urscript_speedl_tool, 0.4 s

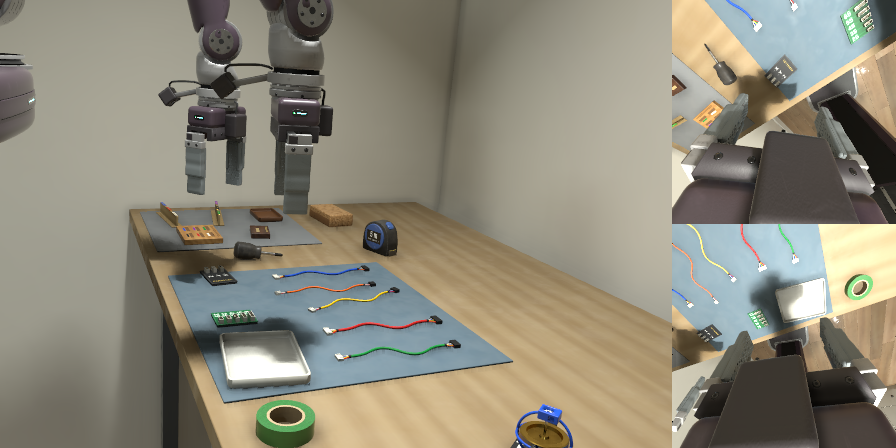R -47 177 804, 0 100 0, 19 0 -98, 94. L -184 217 1045, -1 100 0, -43 -1 -90, 94. Camera 387, 2 25 97, 100 -7 0

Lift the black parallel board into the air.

speedl(in_tool([0.000, 0.000, 0.000, 0.00, 0.00, 0.00]), a=5) # right
rq_move(0) # right
speedl(in_tool([0.019, 0.005, 0.130, 0.02, 0.00, 1.01]), a=5) # left
rq_move(87) # left
